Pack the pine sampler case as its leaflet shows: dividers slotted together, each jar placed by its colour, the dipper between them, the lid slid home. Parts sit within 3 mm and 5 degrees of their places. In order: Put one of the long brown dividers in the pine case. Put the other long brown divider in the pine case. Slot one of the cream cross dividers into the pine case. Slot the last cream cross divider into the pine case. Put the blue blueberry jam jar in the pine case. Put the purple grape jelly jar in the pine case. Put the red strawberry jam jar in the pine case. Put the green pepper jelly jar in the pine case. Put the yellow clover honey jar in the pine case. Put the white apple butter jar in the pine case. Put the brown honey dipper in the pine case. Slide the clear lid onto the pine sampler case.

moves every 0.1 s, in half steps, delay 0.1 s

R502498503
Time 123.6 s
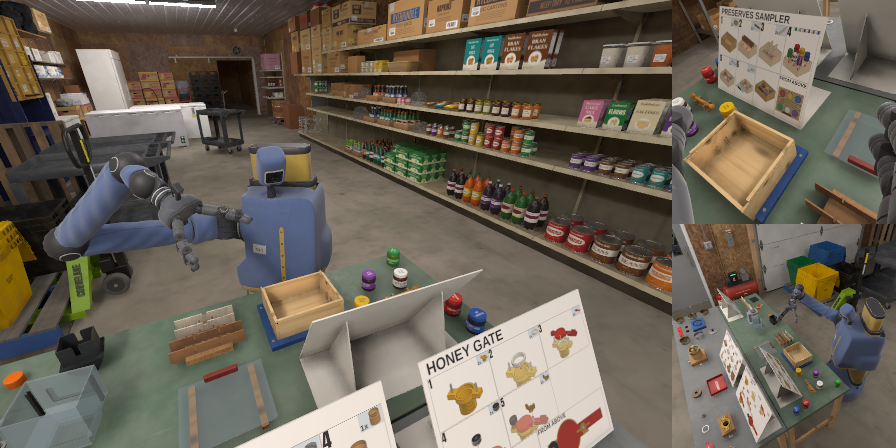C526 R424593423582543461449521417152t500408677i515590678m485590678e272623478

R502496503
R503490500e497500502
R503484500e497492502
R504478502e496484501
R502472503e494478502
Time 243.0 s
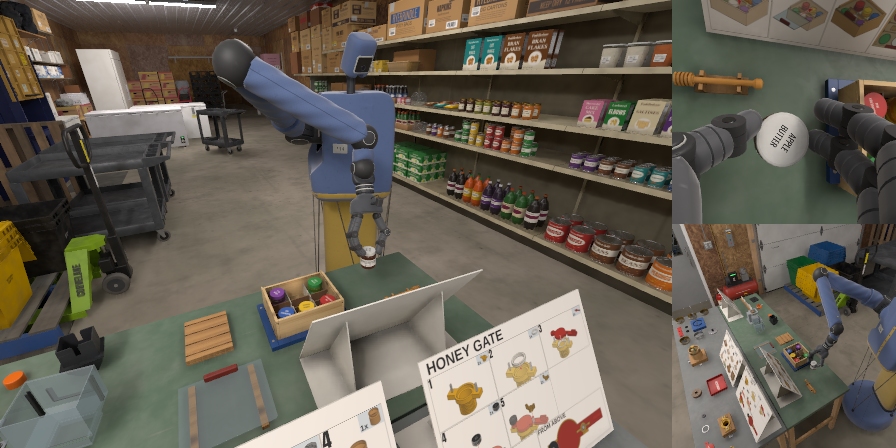C526 R523627462506587450408486464041t500470677i515535678m485531679e431492494

R405496481500522503500
R403496480501524504500
R403494480501524504500
R404494479500522503500e440502525
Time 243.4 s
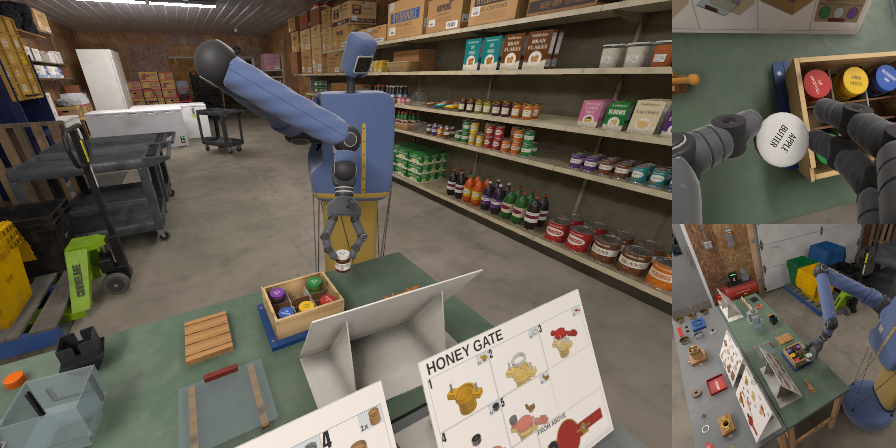C526 R501627457496587451403484480041t500470677i515535678m485531679e417491498

R404494479500522503500e440502527
R405494481500522503500e440504527
R405496481500522503500e444508526
R407502480501522504500
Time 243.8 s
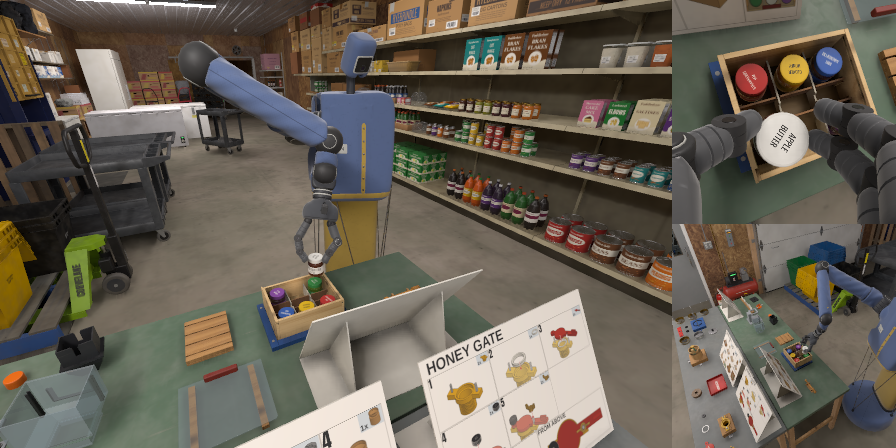C526 R480626452487587452401483496041t500470677i515535678m485531679e404492503

R432532485500516503500
R461560493500510503500
R485568497
R498560501e506542475
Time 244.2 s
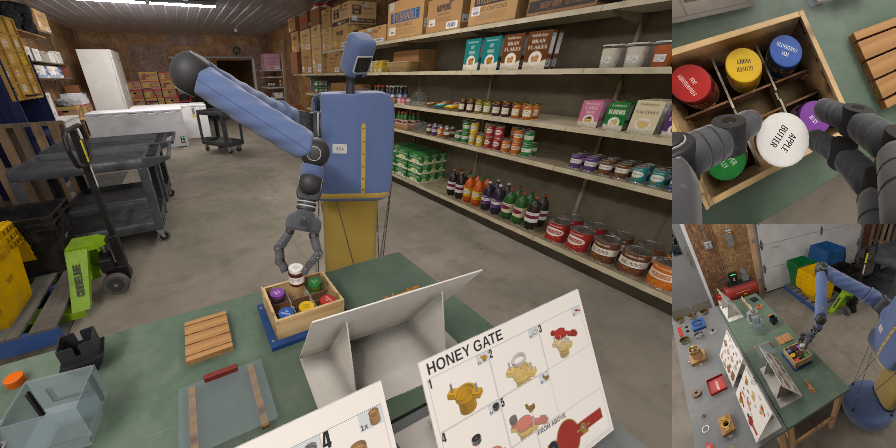C526 R466636449481587454402482506041t500470676i515535678m485531679e396497504

R502544506e503534482
R502528503e498526488
R501516504e498518494
hold
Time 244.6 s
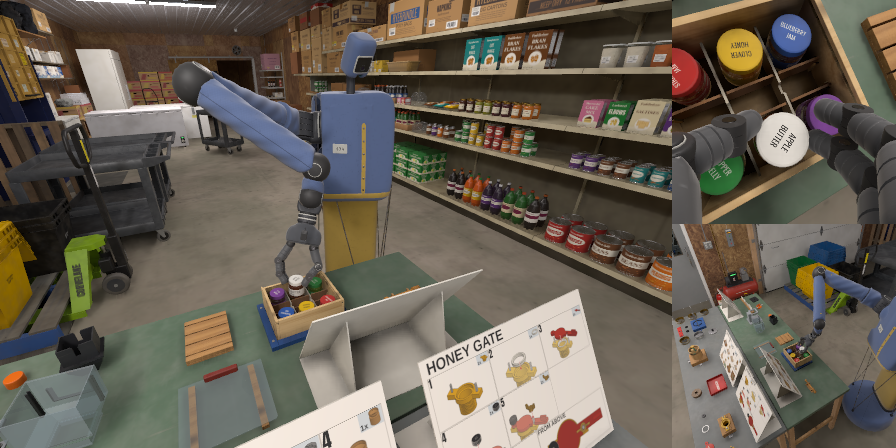C526 R466645449481587454402481506041t500470676i515535678m485531679e398504500

hold
hold
hold
R504510502500498503500
R506522501501496504500
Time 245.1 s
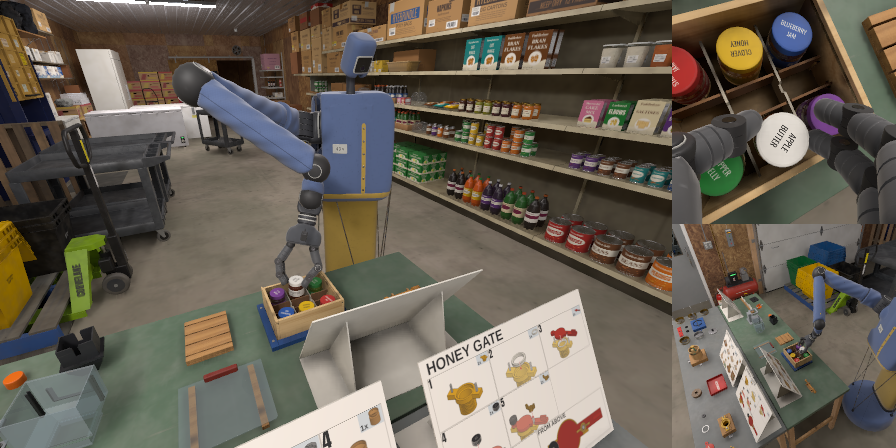C526 R466646449481586454402481506041t500470676i515535678m485531679e398505500

R507524502501496504500
R505520503500496503500
R502514503e495524494
R502508503e486530496
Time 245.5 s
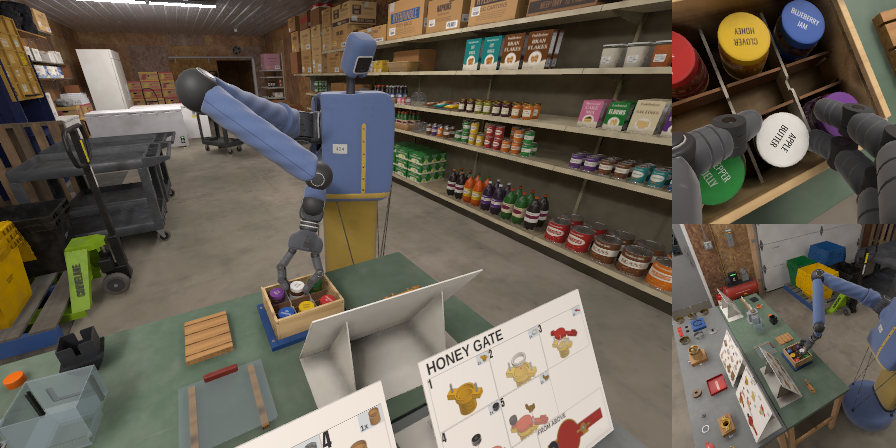C526 R467651449480586453402478503041t500470676i515535678m485531679e401508497

R502502503e486524498
hold
R501498502
hold
Rt500500501m500496499
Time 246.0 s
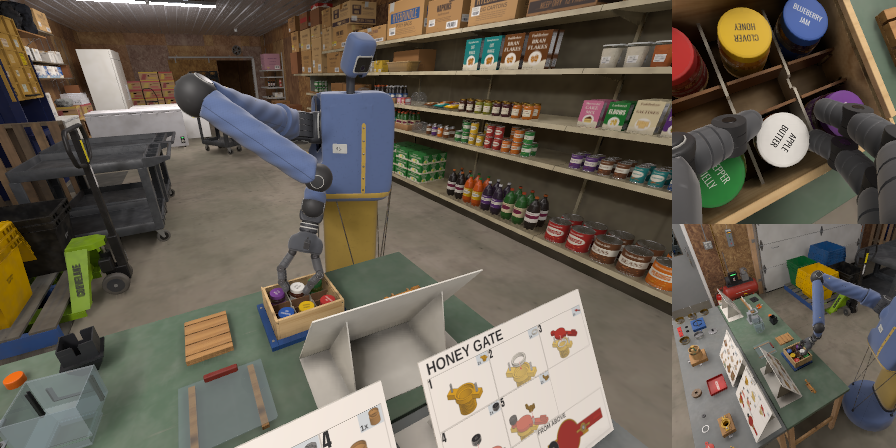C526 R467652449480586453402479503040t500470676i515535678m485531679e399512496

Rt500499500m500499500
Ri500501500m500501500
Rt500499499i500503500m500501500
Rt500498500m500502500
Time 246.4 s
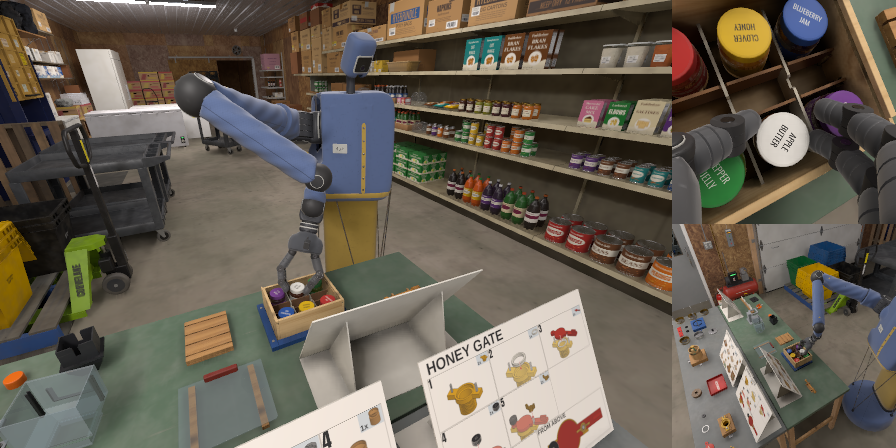C526 R467652449480586453402479503043t500468677i515535678m485533680e399512497

Ri500501500
Rt500498500i500498500
Rt500498500
Rt500498500m500500499
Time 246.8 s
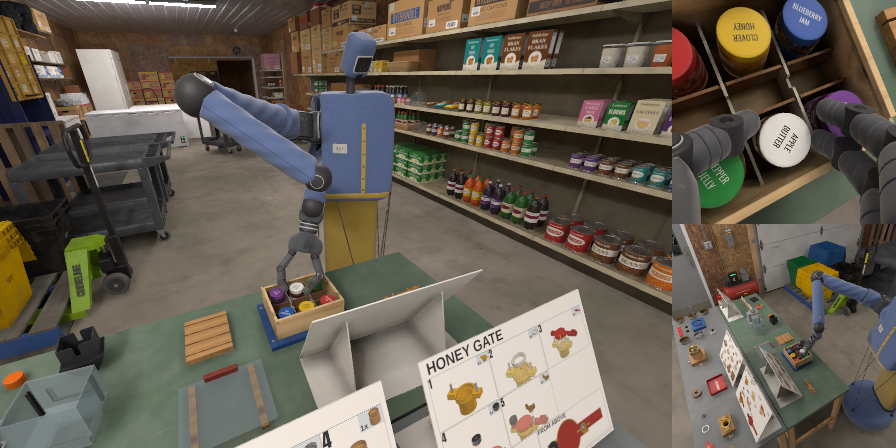C526 R467652449480586453402479503046t500467676i515536678m485535680e399512496

Rt500498500
R504494502
R504484502t500498500
R506474501t500499500
R506468501t500501500
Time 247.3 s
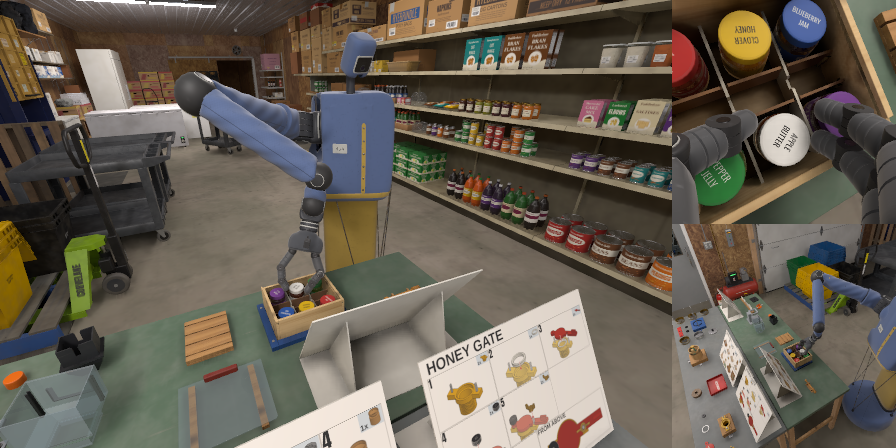C526 R467651449480586453402479503047t500465676i515535678m485536679e399511497

R504470502t500499500i500499500m500501500
R503480500m500500499
Rm500499500
hold
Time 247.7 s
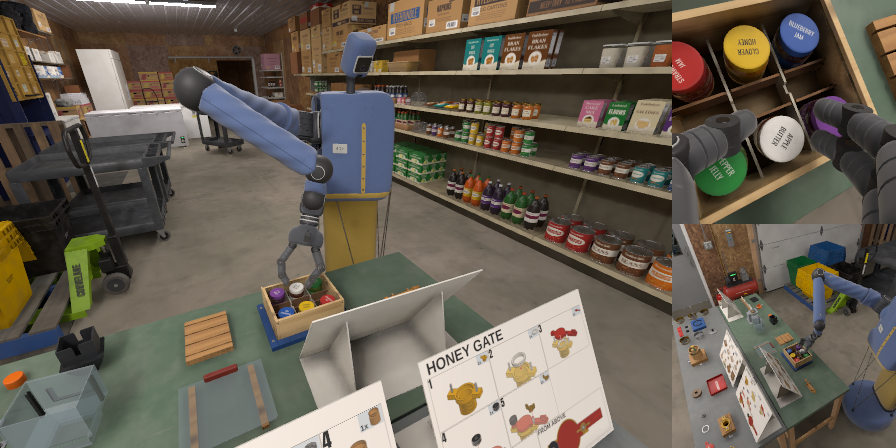C526 R467646449480586453402479503048t500465676i515534678m485535678e399508498

Rm500499500
R502494503t500495501i500504500m500504500
R502482503500498500500t500487501i500513500m500512500
R504466502500496500500t500479500i500521499m500520499
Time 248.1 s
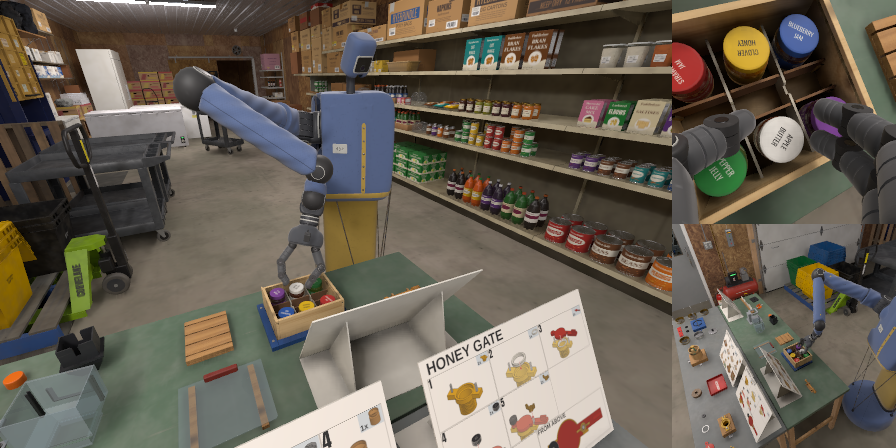C526 R467646449480586453402479503051t500462677i515536678m485536679e399507498

R512448503502492499500t500475500i500526500m500526500
R529440508502488496500t500472500i500528500m500528500e480468526
R559458509502486496500t500476500i500527500m500524500e507480505
R587484513502484496500t500476500i500527499m500525499e536496481
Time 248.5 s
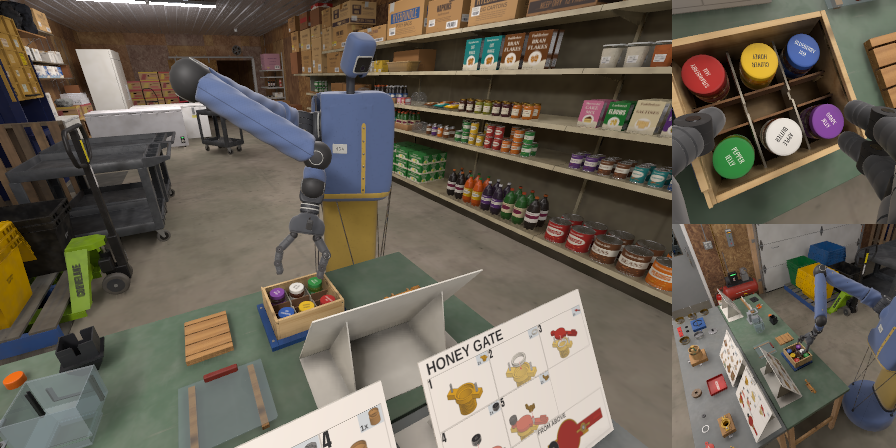C526 R472635449485587453402481496111t500432677i515566679m485566679e396501503

R603502510503484495500t500483499m500518499e553504470
R602506513503486495500m500512499
R601504514502486496500t500497500
R599502515501486494500t500497500
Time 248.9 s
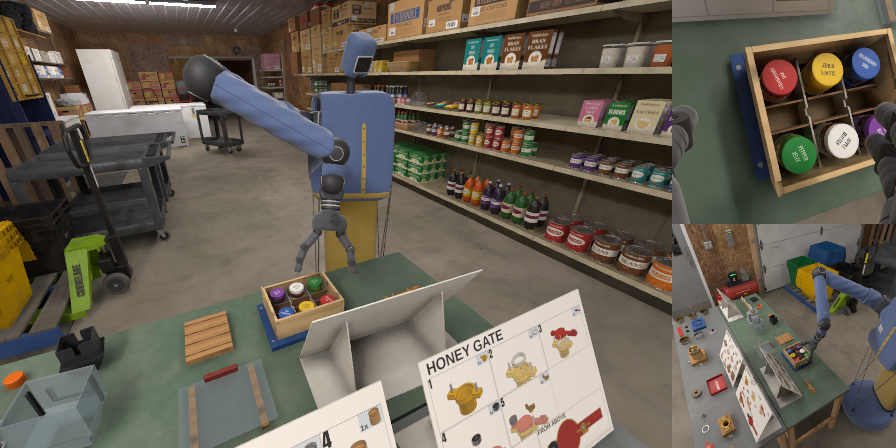C526 R493636452492588453402484485152t500412677i515588678m485587678e408500497

R599504515502484493500t500498500e550512476
R599504515502484493500
R600504513502484496500
R602504513502486496500
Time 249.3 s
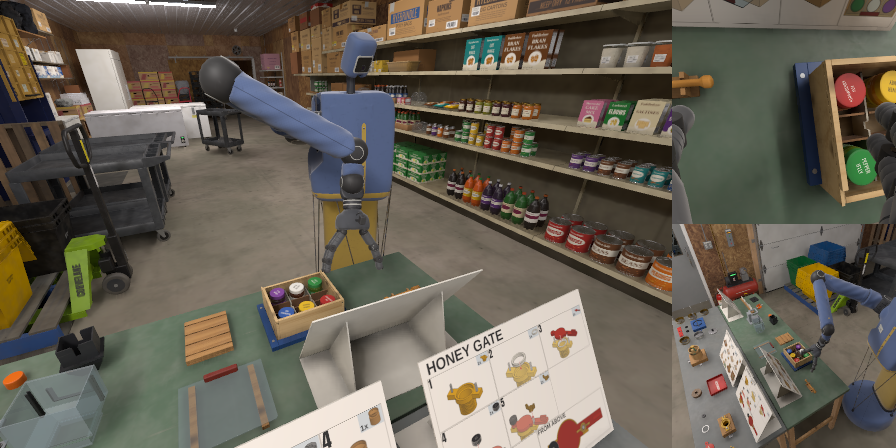C526 R514637455501589454404488474152t500410677i515588678m485588678e421502492

R601504514501486494500e555516479
R601506514502484493500e552518482
R597510512502484493500
R590520513502484493500
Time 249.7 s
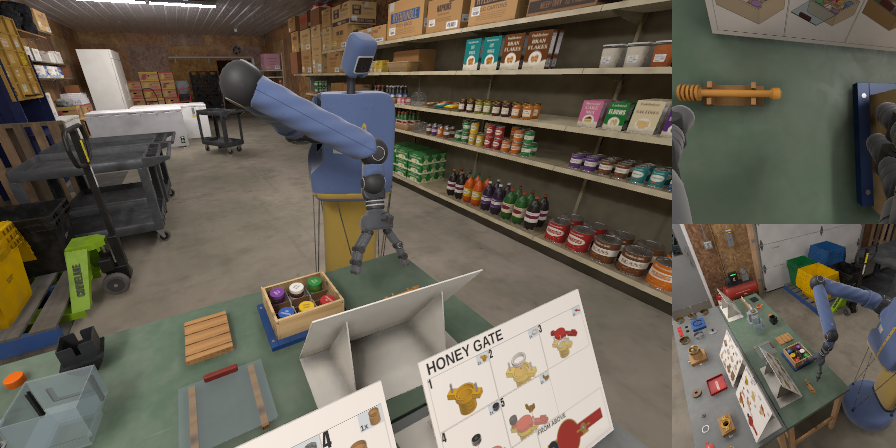C526 R536639458509590457407491463152t500410677i515588678m485588678e436504487

R567540510501484494500
R542556508501486494500
R518550503502490496500
R504536502500494497500e485534491
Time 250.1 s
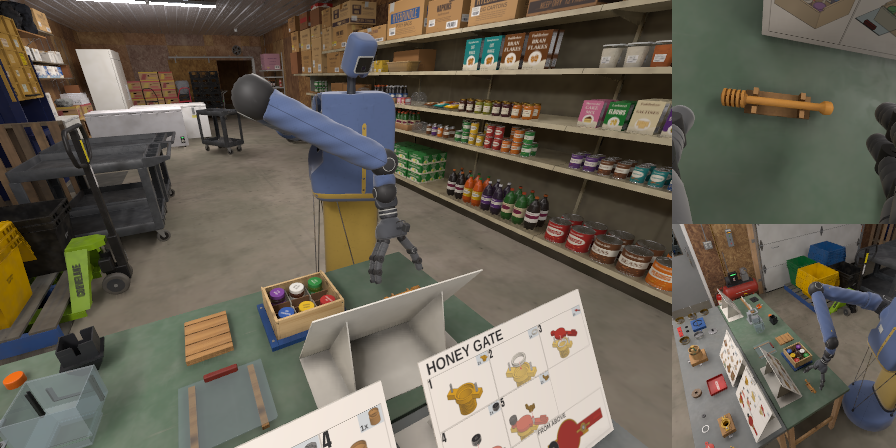C526 R549648460516590459411495454152t500410677i515588678m485588678e443513483

R500516503500496497500e488516497
hold
R501498502
hold
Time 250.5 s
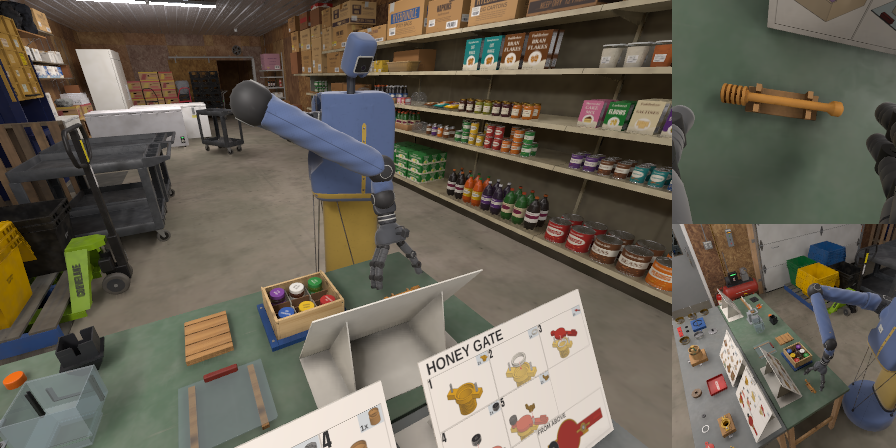C526 R549651460518590460413496452152t500410677i515588678m485588678e442517482

hold
hold
Rt500502500i500493501
Ri500482505
Ri500482505
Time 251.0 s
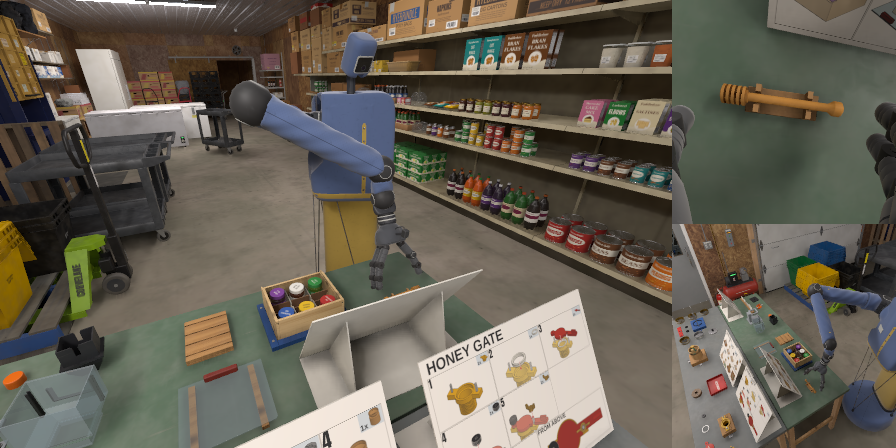C526 R549652460518590460413496452152t500410677i515587678m485588678e442517482

Ri500482504
Ri500482503
Ri500482502
Ri500482501
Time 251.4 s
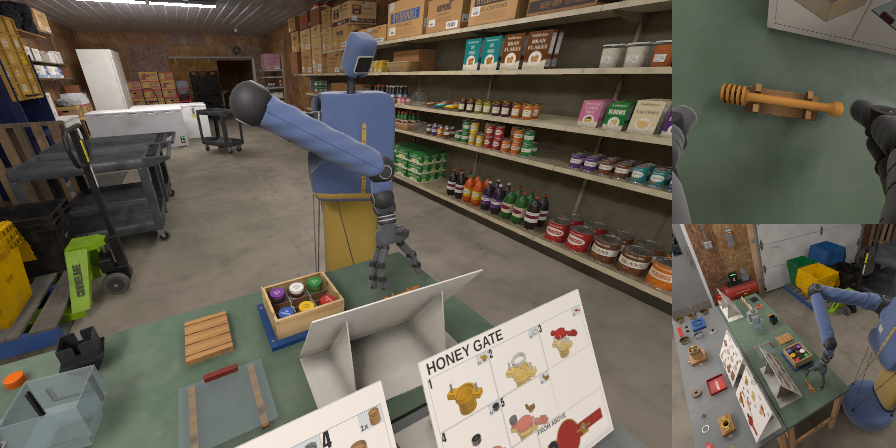C526 R549652460518590460413496452142t500412677i515565683m485588678e442517482

Ri500482500
Ri500482499
Ri500482498
Ri500482497
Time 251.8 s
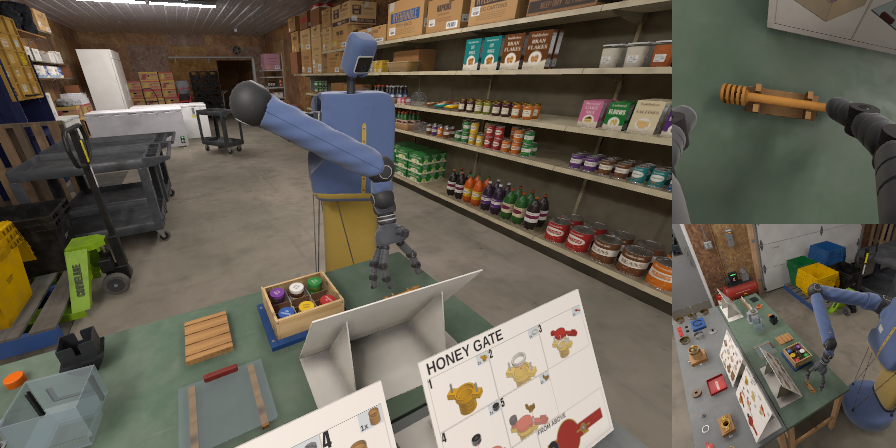C526 R549652460518590460413496452131t500412677i515544684m485588678e442517482

Ri500482497
R503500500t500499500i500483496
R505508491t500498500i500483495
R509518480i500483494
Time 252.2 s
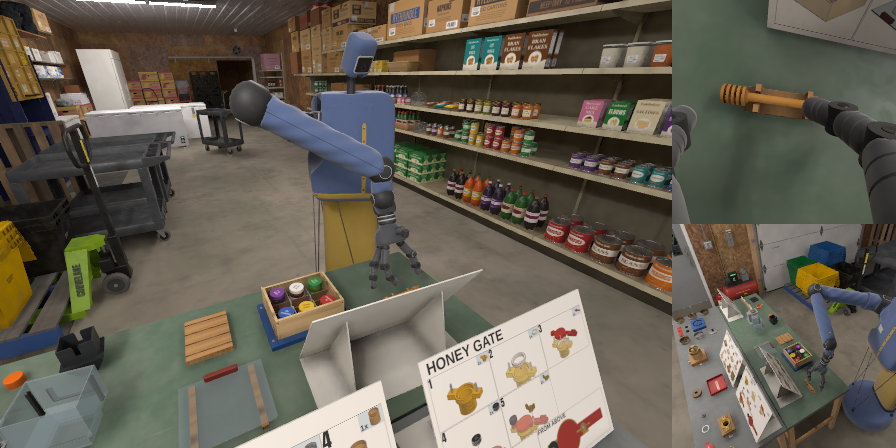C526 R549652460518590460413496452121t500412677i515522680m485588678e442517482

R511530468t500498499i500484493
R512536467i500484492
R510534477t500498500i500485492
R506528488i500486491
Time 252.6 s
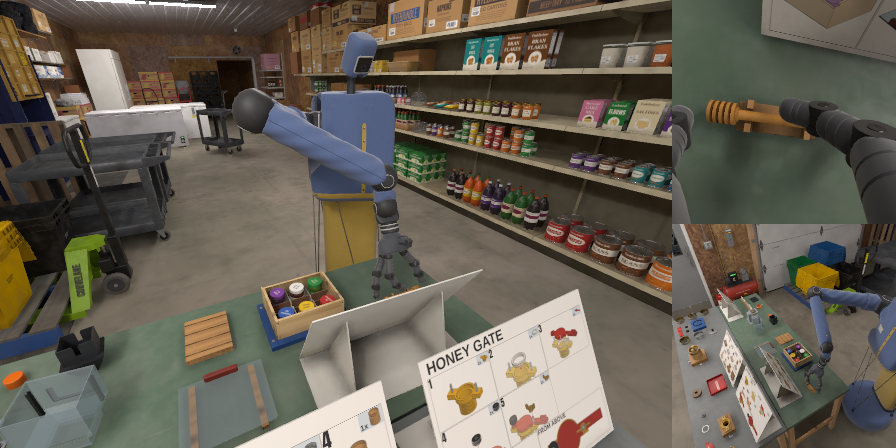C526 R551658454518590460413496452114t500409676i515503673m485588678e444523480

R503516498t500499500i500489492
Rt500499499i500493493
Ri500495494
Ri500496494
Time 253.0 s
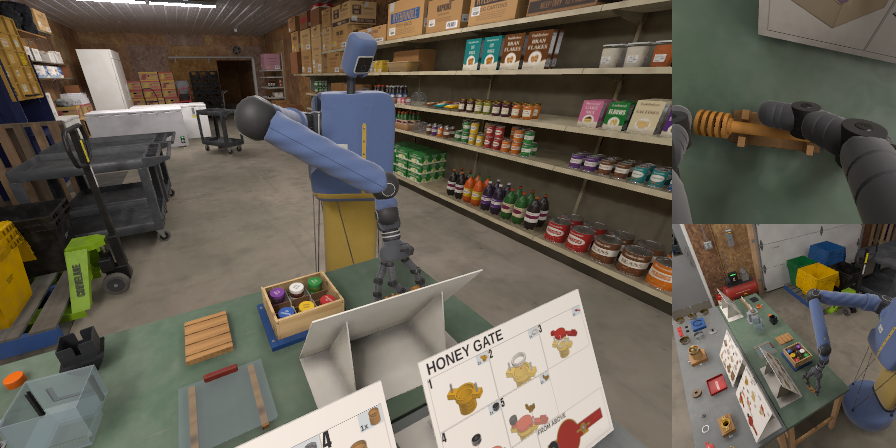C526 R552662452518590460413496452108t500408676i515488663m485588678e444526479

Rt500506501i500497495m500497500
Rt500507501i500497495
Rt500508501i500498495m500497500
Rt500509500i500498495m500496500
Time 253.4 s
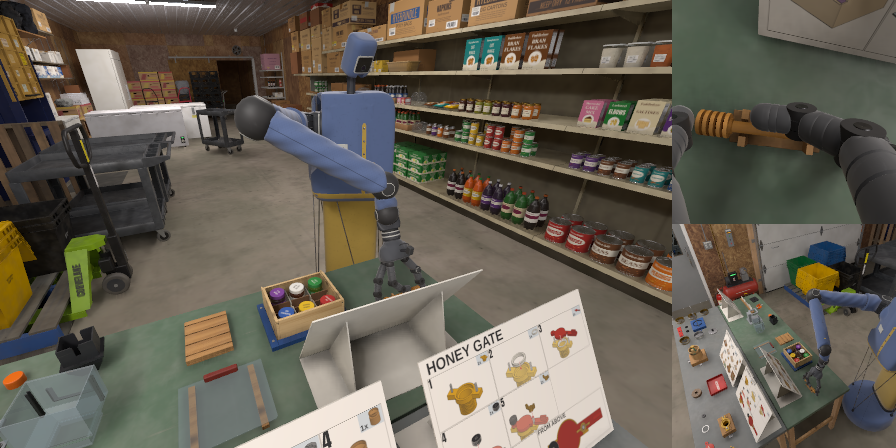C526 R552662452518590460413496452101t500412676i515485656m485586678e444526479

Rt500507500i500498495m500496500
Ri500498495m500495500
Ri500498495m500495500
R501498502t500498500i500499495m500494500
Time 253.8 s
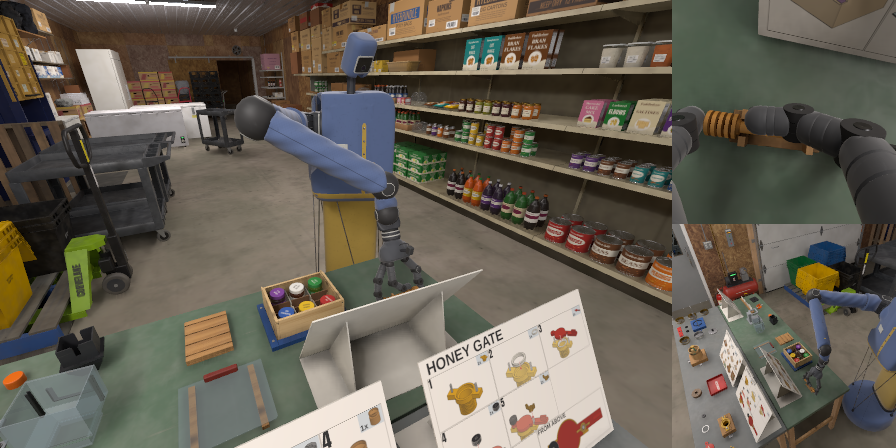C526 R552662452518590460413496452089t500420676i515482650m485582678e444526479

Rt500496500m500493500
Rm500492500
Rt500500501m500491501
Rt500506502m500492502
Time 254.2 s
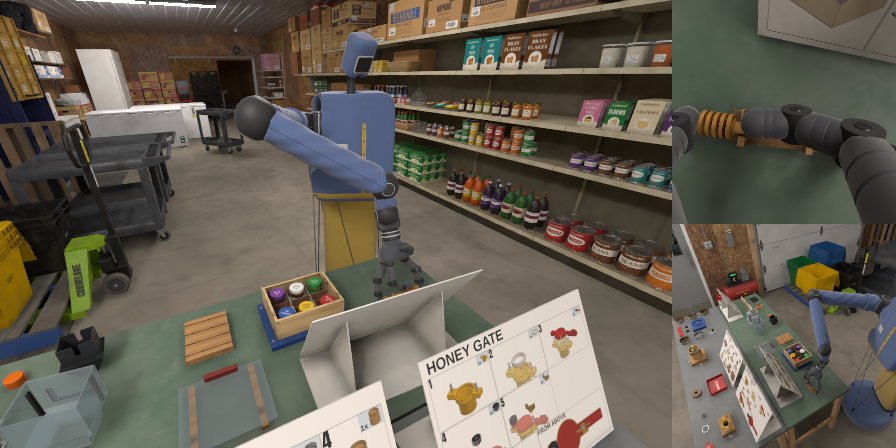C526 R552662452518590460413496452091t500415676i515481645m485576677e444526479

Rt500513502m500494502
R501496502
R501484502t500510500m500501500
R501470502t500510499m500499501
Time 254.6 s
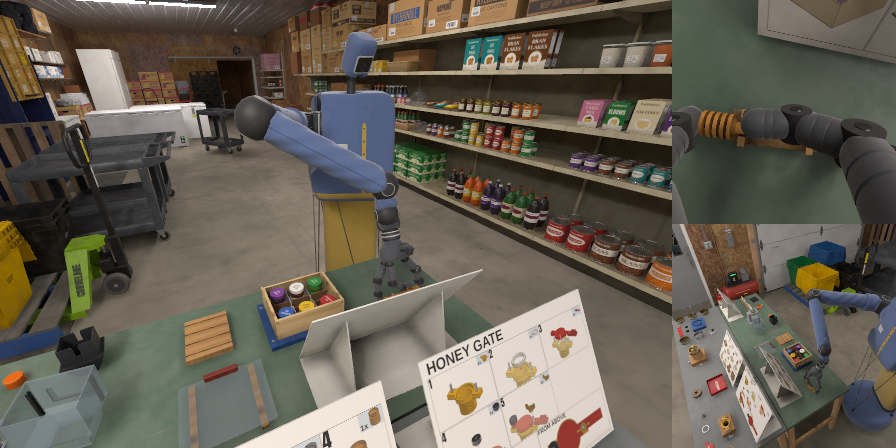C526 R551662452518590460413496452087t500420677i515481645m485578678e444526479

R501452502t500510500m500496502
R500436503501500502500m500490503
R490418500t500504502m500484503e479442519
R472410497t500504503m500482504e459436525
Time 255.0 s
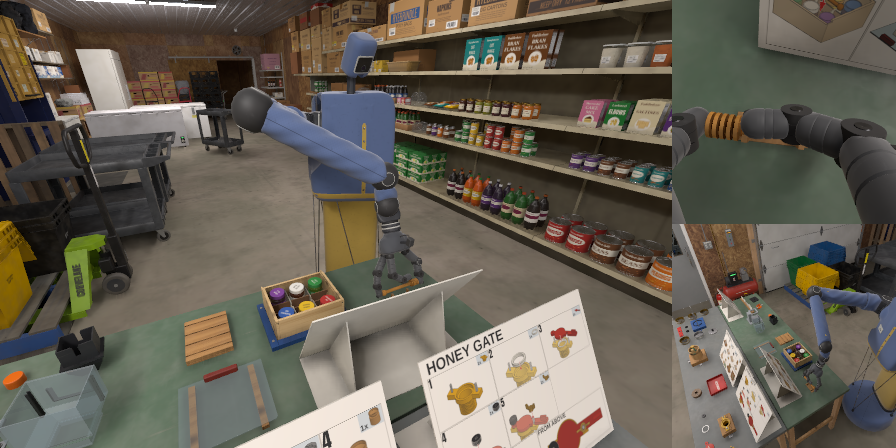C526 R551653452518590460413496452084t500425676i515481645m485583677e442520481

R443426492504500502500e430454528
R416452488e408472530
R402478486e401492530
R396490485501500502500e395500532
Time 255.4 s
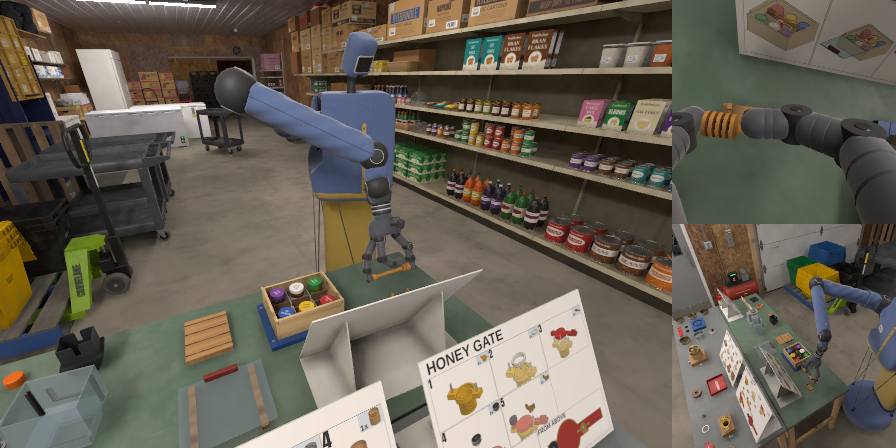C526 R539638450517591461413496451086t500421677i515481645m485579678e429508487

R398498487e401508533
R396498485502500503500e403508536
R396496485e404510540
R399496486503500500500e404510546
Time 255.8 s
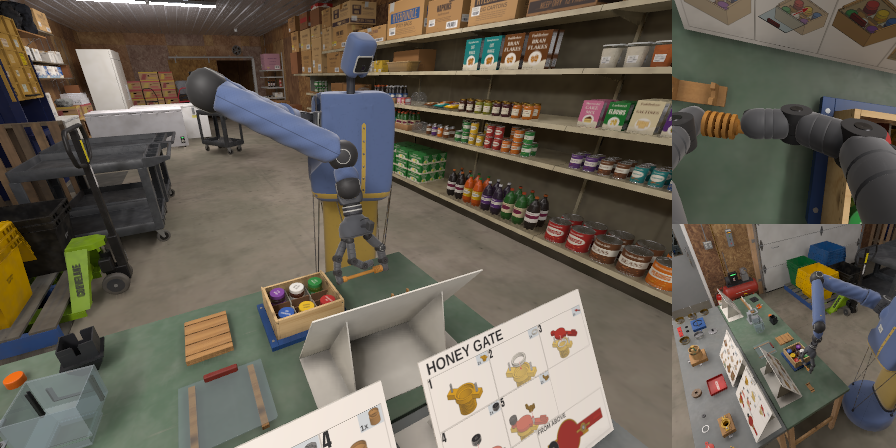C526 R516637446517591462413496451086t500421677i515481645m485579678e407508494

R396496485503500500500e406512549
R396496485e412514550
R396498485502500503500e413514551
R398498487e423514551
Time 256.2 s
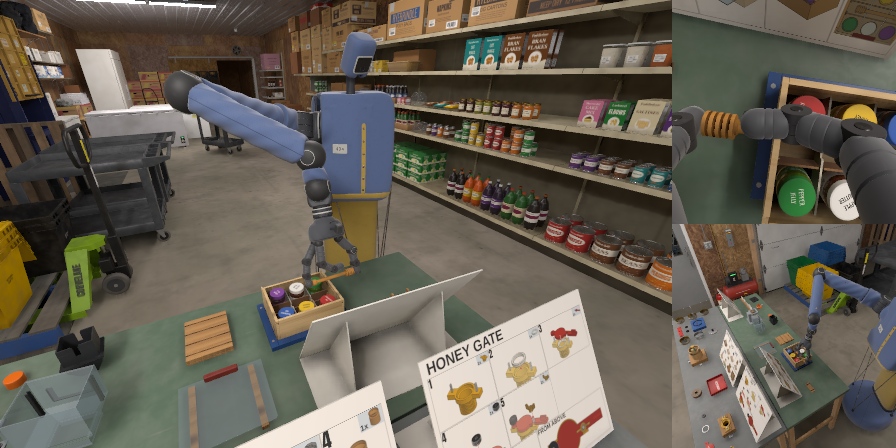C526 R493637442517592464413496451086t500421677i515481645m485579678e387510504

R408500487e429516549
R420508490501502502500e443520541
R449518494e468520521
R480524498
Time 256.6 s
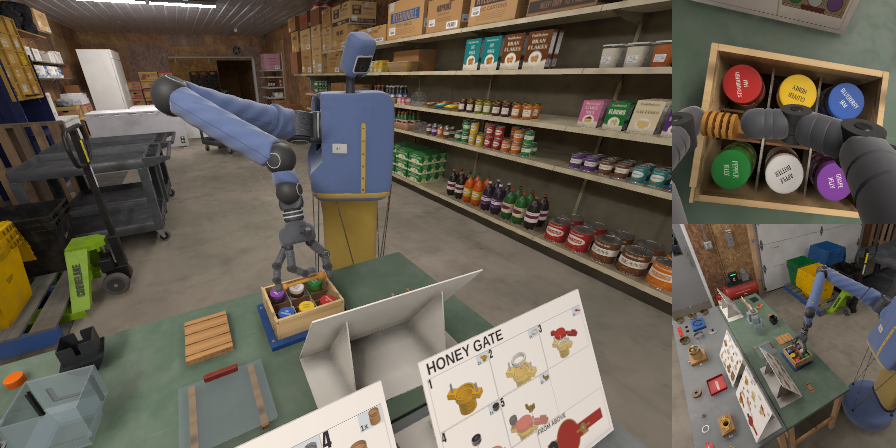C526 R473638439516592465413496451086t500421677i515481645m485579678e372513514

R497516500
hold
hold
hold
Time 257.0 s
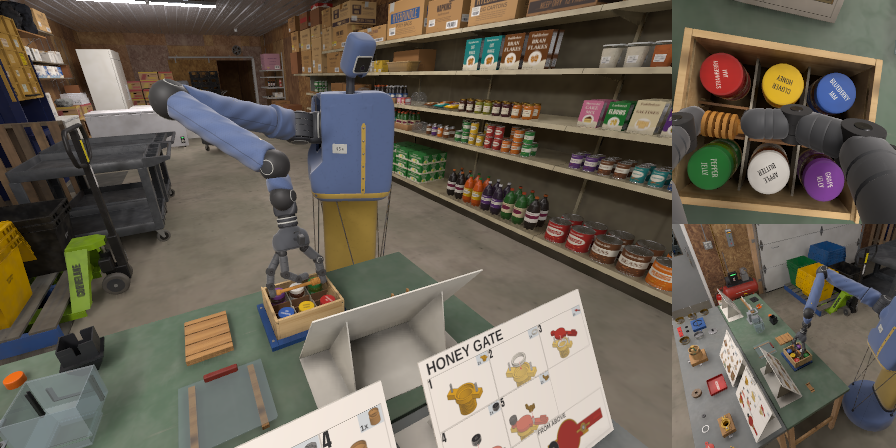C526 R470642438515592465413496451086t500421677i515481645m485579678e370515515

hold
R505512503503498500500
R509526505504498502500
R509538505504500502500
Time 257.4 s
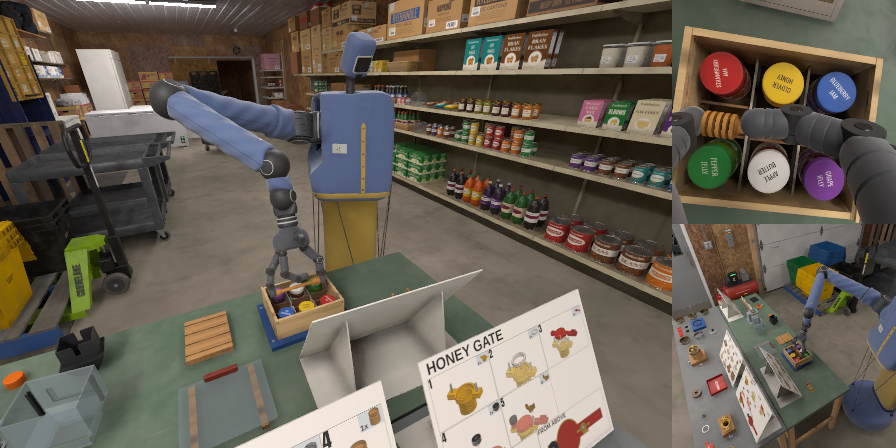C526 R470643438515593466413496451086t500421677i515481645m485579678e371516514

R507542502
R505538503
R504528505
R502512503
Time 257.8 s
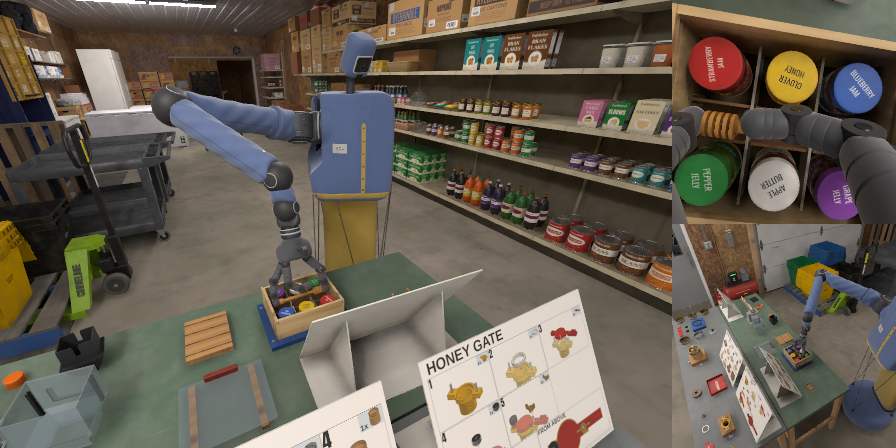C526 R471652439514594468413496451086t500421677i515481645m485579678e373521510

hold
hold
R503506500501500502500e509500493
R504514499
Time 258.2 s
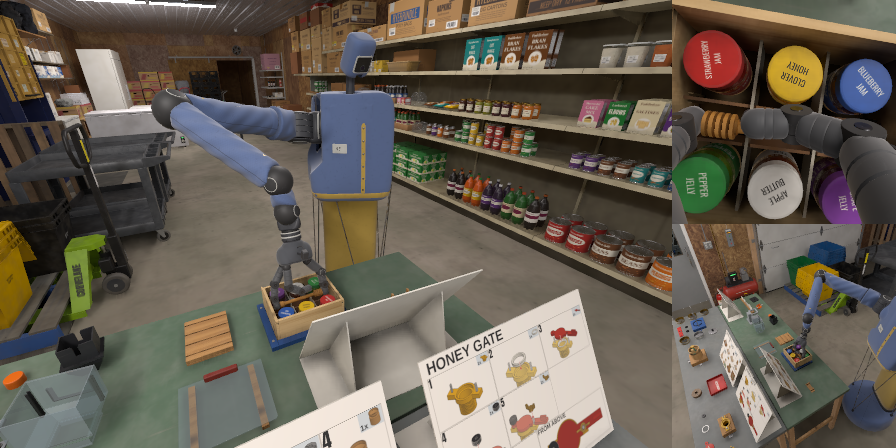C526 R471654439515593467413496451086t500421677i515481645m485579678e373522510

R504516499501500502500
R501514502
R501506502
hold
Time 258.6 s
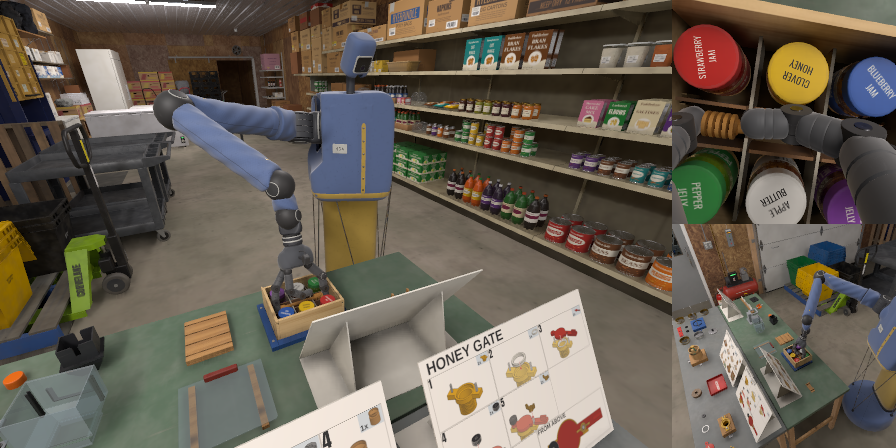C526 R471658439514594468413496451086t500421677i515481645m485579678e375523508

R502498503
hold
Rt500495500m500503500
Rt500496500m500504500
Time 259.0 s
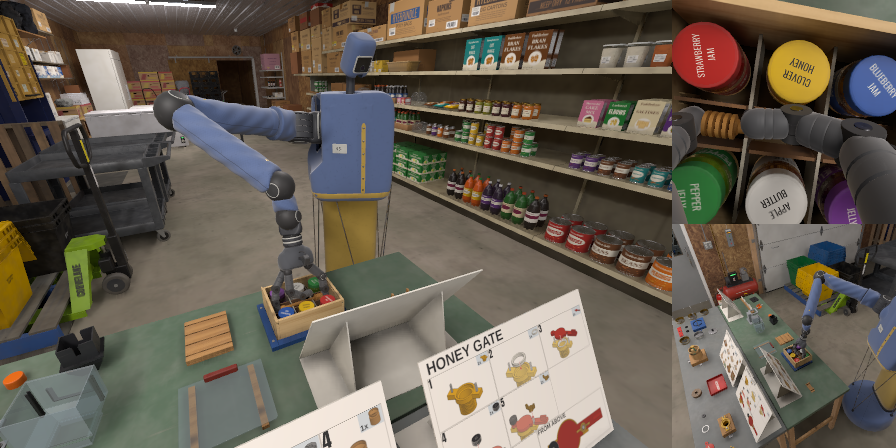C526 R471658439514594468413496451086t500421677i515481645m485579678e375523508

hold
Rt500496500
Rt500495499m500499500
Rt500494499
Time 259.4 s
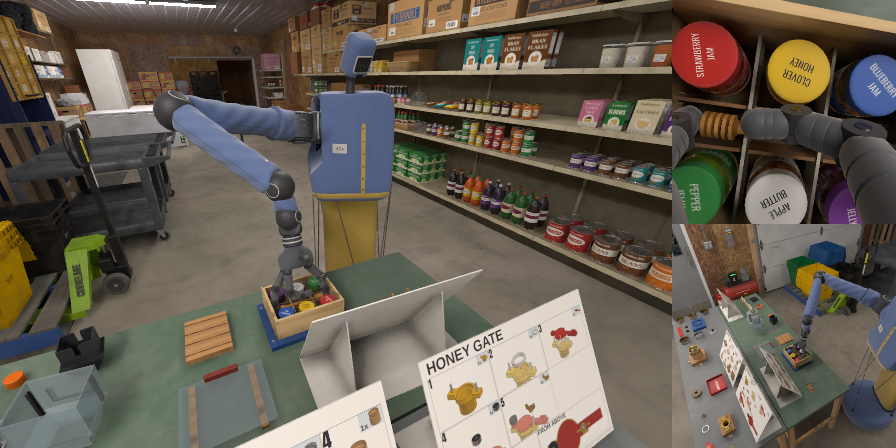C526 R471658439514594468413496451092t500417677i515481645m485583678e375523508

Rt500493498m500498500
Rt500492497
Rt500492496
Rt500492495
hold
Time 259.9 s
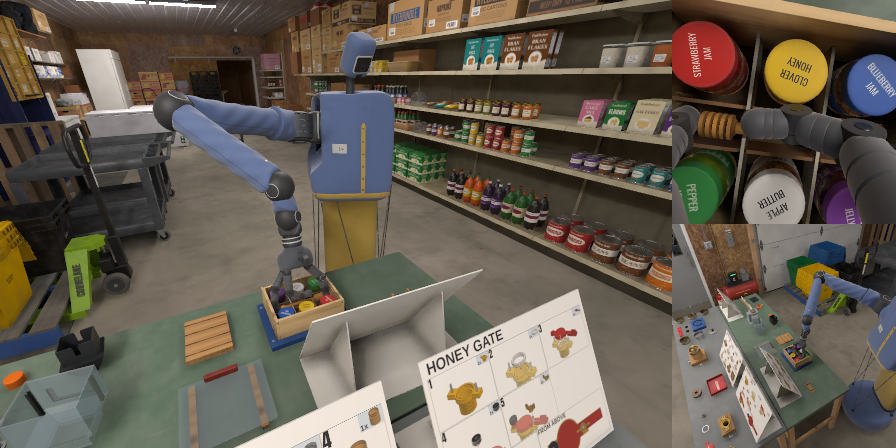C526 R471658438513594468413496451093t500416676i515481645m485580678e375523508

hold
Rt500493498
R505492503t500496500
R505480503t500501502
R505464503t500503502
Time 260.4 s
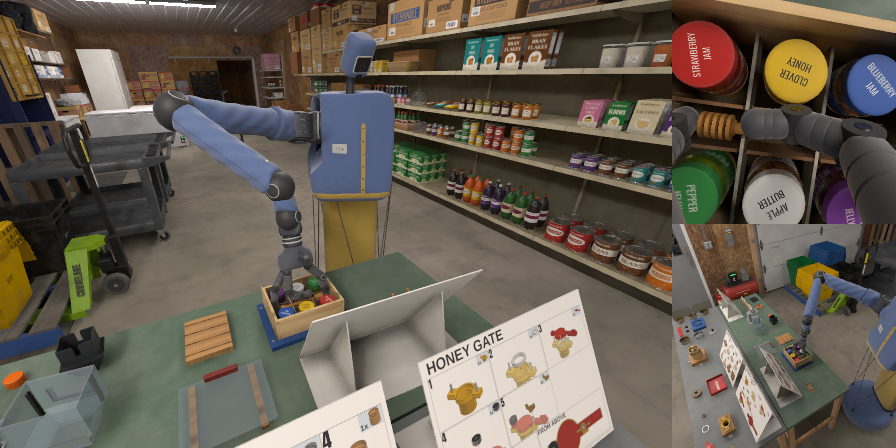C526 R471658438513594468413495451093t500416676i515481645m485580678e375523508

R500444500t500502502
R495430497t500499501
R496418485t500499500m500501500e493460521
R499418473t500501499e503458513
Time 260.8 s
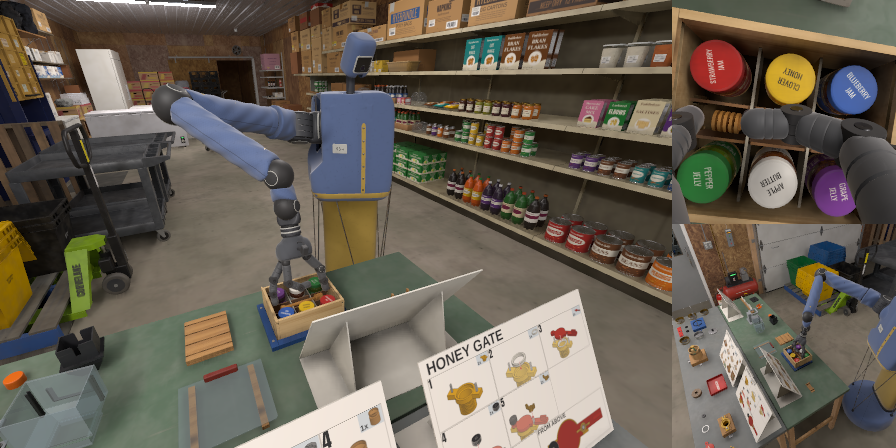C526 R471647438514594468413496451090t500418678i515481645m485580678e373517511

R501436453m500502500e513472500
R499462442e520486489
R499480450e516500488
R499486467e508504491
